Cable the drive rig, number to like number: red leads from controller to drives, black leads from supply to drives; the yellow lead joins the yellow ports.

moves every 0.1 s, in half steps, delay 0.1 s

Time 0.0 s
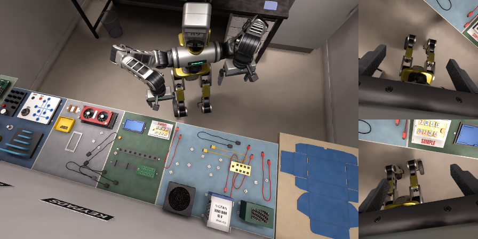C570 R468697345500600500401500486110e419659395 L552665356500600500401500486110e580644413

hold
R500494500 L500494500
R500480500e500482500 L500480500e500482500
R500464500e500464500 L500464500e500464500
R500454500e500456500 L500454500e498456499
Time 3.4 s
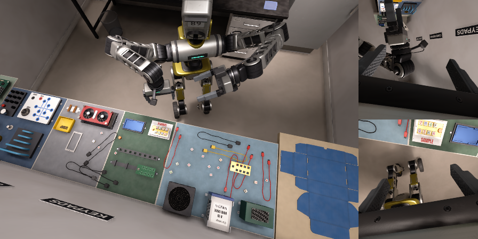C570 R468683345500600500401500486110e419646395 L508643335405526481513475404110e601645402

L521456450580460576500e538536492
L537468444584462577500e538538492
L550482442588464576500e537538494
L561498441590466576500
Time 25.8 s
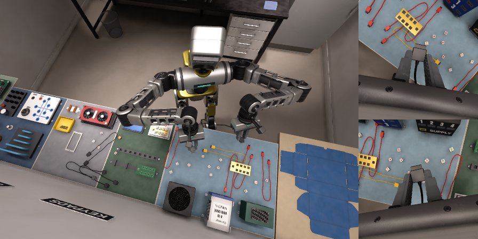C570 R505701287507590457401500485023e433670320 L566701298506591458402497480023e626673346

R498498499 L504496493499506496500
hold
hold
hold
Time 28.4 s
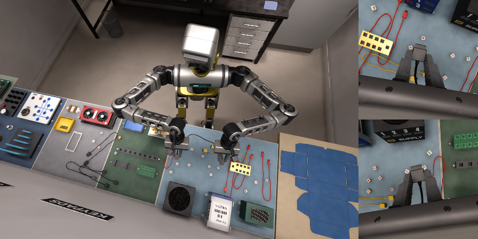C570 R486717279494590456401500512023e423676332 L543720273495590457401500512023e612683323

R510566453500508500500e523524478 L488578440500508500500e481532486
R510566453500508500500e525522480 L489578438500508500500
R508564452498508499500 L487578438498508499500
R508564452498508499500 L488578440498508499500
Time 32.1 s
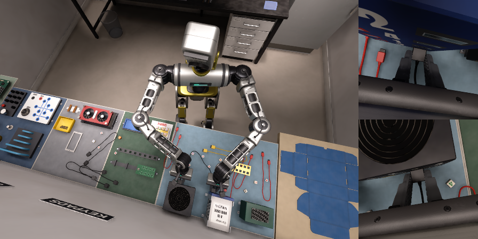C570 R488749249489590457403499524023e441694320 L536760238490589456403501524023e591704313

R491500468 L491502472491500504500
hold
hold
R489500466 L492500471
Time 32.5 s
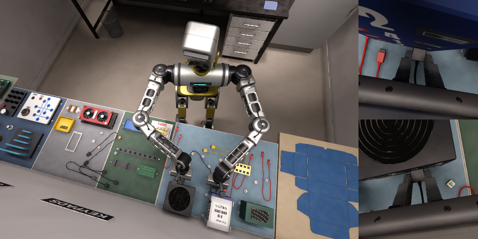C570 R488749249488589457403499525023e441694320 L536760238490589456403501524023e591704313

R490500464 L491500468
R490500464489500501500 L491502466
hold
hold
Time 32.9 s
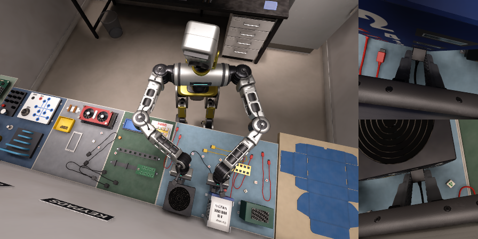C570 R488749249488589457403499524023e442694320 L536760238490590457403501524023e590704313

R490500470490500499500 L491500472
R493500475492500500500 L494500477493500502500
R494500484496500499500 L494500484495500503500
R496500491498500499500 L496500491498500501500
R497500497498500499500 L497500497499500502500
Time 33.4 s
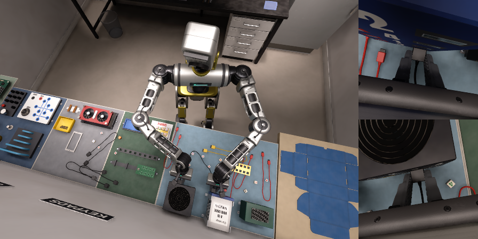C570 R488749249489590457403500524023e441694320 L536760238490590457403501524023e591704313

R498500501501500498500 L498500501
L499500502500500500500
hold
R498500501
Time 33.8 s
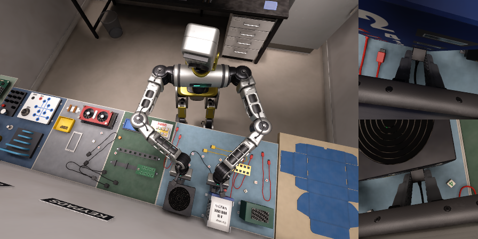C570 R488749249490590457403501524023e440694320 L536760238490590457403500524023e592704313

hold
R499500502500500500510 L499500502502500501510
R499500502500500500505 L499500504502500501505
hold
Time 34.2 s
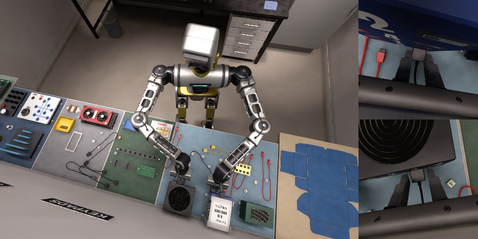C570 R488749249490590457403501524033e440694321 L536760238490590457403500524032e592704313

hold
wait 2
R501492504 L501492502
R502482509 L502482507
R504468516 L504468516
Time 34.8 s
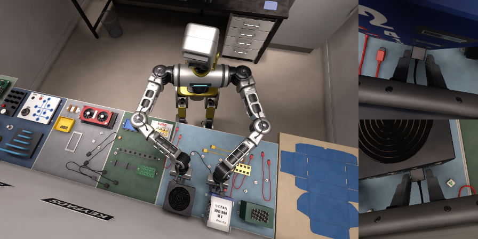C570 R488749250490590457403501524028e440694321 L536760239490590457403500524028e592703313

R505456524 L505456524
R506442537e485464510 L512440537
R504434549499498502516e479458515 L516432551500498500516
R489444559502496501500e462466522 L529436565500496500500
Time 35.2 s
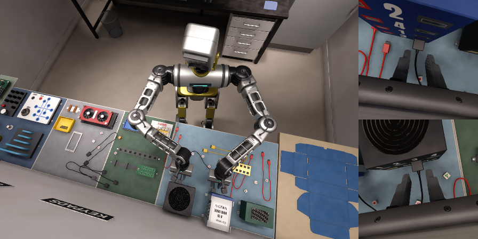C570 R489739255490590457403501524028e437688322 L537750244490590457403500524028e598699315

R469460562502492501519 L539444572500492500519
R454472564500490500500 L549452575500490500500e568470537
R448478564500490500520 L553458576502488501520
R444480563502488501500 L555458576502488501500
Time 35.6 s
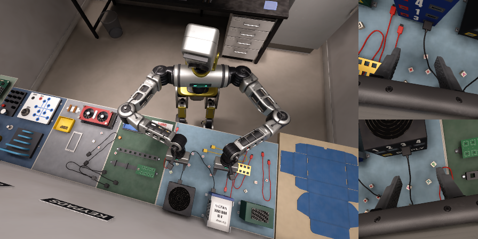C570 R484729268492590456402500519063e426683329 L546737259492589456402500519063e612692321

R442480562502488501519 L555458576501488498519
R444482563502488501500 L555460576502488499500
R447482560502488501508 L553460574502488501508
R457486546502492501500 L543468559502490501500
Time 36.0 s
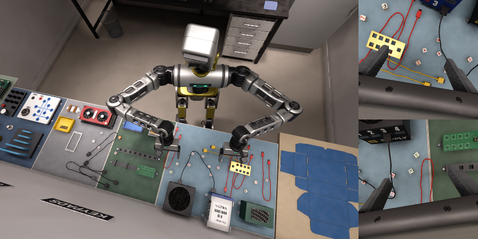C570 R471725283496590456400500510102e411683341 L558728276496590456400500510102e625689330

R470492531502494501500 L530480540
R485496514 L513490518500498500500
R496498505500500500500 L505498506
hold
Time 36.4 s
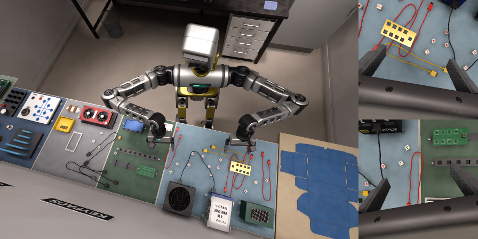C570 R465723290498590457400500505110e404684349 L564723285497590456400500505110e631688337

hold
R498500499 L501504498503504497500
L504508495504512493497e498494499
R496500501 L507514492505520491500
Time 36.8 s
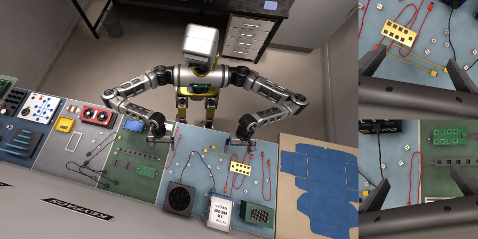C570 R465723290498590456400500505110e404684349 L565723285498590456400501506110e631688337

R495498503 L510518488508526488500
R493498504 L512522489508532486500
R493498504 L512522489508534486496
R493498504 L512520489508534486500
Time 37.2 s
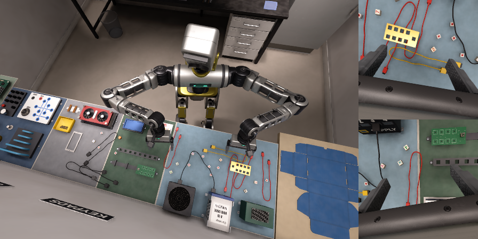C570 R463722291498590456400500505110e403684350 L567727283498592461404509526107e631688337

R493498504 L512520487508534488497
R493498504 L512522487508534488500
R494498505 L512522489510534488500
R493498504 L512522489510534488500
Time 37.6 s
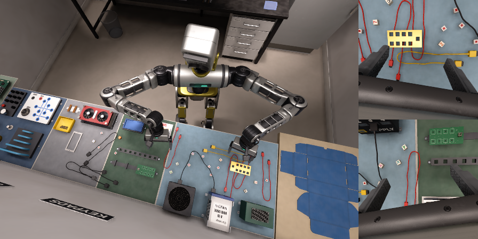C570 R462722292498590456400500505110e402684352 L569731280498595468415515550100e631690336

R493498504 L512522487508536488495
R493498504 L512520487507536490500
R493498504e495496509 L512520489509536490500
R493498504e495496509 L512522489509536490500
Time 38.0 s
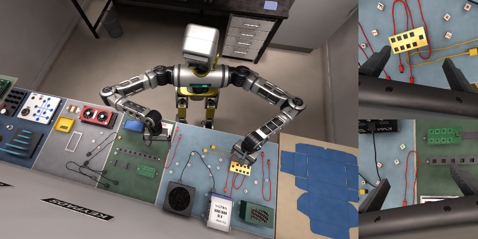C570 R460721293498590457400500505110e401685354 L572736277498597475433518572095e630691335

R494500505e496498507 L512522489509534492496
R494500505 L512520487509534492500
R493498504 L512520487509536492497
R491498504 L510522488508536494500
